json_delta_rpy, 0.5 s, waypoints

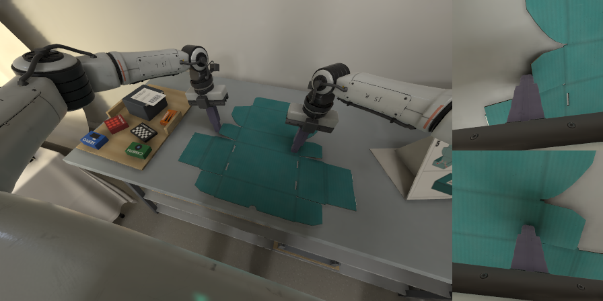R 576 -99 15, 0 0 -100, -2 -100 0, 0. L 587 193 20, 0 -23 -97, -1 -97 23, 0. Base. Head 17 52. Camera 140 23 488, 59 18 -79, 29 -96 0

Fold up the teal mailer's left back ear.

{"right": {"position": {"x": 0.9, "y": 0.5, "z": -6.0}, "rotation": {"roll": -0.3, "pitch": 0.3, "yaw": 0.2}}, "left": {"position": {"x": 5.1, "y": -50.7, "z": 30.0}, "rotation": {"roll": -1.6, "pitch": 0.1, "yaw": -0.1}}, "base": {"forward": 0.0, "left": -0.1, "turn_left": 0.0}, "head": {"pan": -0.1, "tilt": 0.0}}
